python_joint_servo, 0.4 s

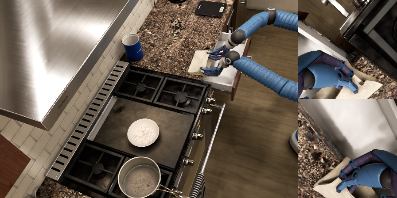R joints 67 71 -40 110 53 -93 -118, 760 -634 952, 78 -55 -30, -23 19 -95, 0, tips 14 36 144, 25 46 143, 6 48 144, -10 43 138. L joints 105 -20 -88 49 -99 57 22, 863 -530 950, 62 -74 -26, 18 -18 97, 0, tips 13 -36 143, 23 -49 143, 6 -50 143, -11 -43 138. Torso joints 207. Camera 1418 565 2310, -9 -61 -79, -92 36 -17
right.servo_j([1.172, 1.246, -0.704, 1.911, 0.927, -1.625, -2.062])
right.gripper.move(0.000)
right.move_thumb(0.014, 0.036, 0.144)
right.move_index(0.025, 0.046, 0.143)
right.move_middle(0.006, 0.048, 0.144)
right.move_ring(-0.010, 0.043, 0.138)
left.servo_j([1.839, -0.342, -1.534, 0.849, -1.731, 0.987, 0.391])
left.gripper.move(0.000)
left.move_thumb(0.013, -0.036, 0.143)
left.move_index(0.023, -0.049, 0.143)
left.move_middle(0.006, -0.050, 0.143)
left.move_ring(-0.011, -0.043, 0.138)
torso.move(0.207)

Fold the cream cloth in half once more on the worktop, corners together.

right.servo_j([1.162, 1.251, -0.701, 1.925, 0.949, -1.633, -2.046])
right.move_thumb(0.017, 0.062, 0.139)
right.move_index(0.020, 0.033, 0.135)
right.move_middle(0.005, 0.037, 0.138)
right.move_ring(-0.010, 0.041, 0.137)
left.servo_j([1.841, -0.334, -1.537, 0.865, -1.717, 1.024, 0.392])
left.gripper.move(0.001)
left.move_thumb(0.016, -0.055, 0.141)
left.move_index(0.021, -0.038, 0.138)
left.move_middle(0.006, -0.043, 0.140)
